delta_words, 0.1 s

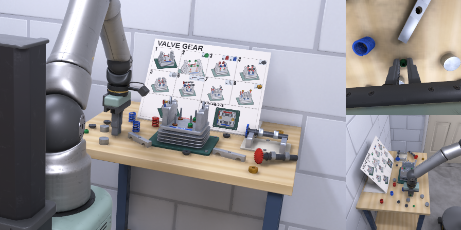R -138 531 1511, 0 100 0, -27 0 -96, 14. Camera 545, 2 29 96, 100 -8 0

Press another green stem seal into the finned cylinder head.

R right 3 up 26 tipaway 0 close 14
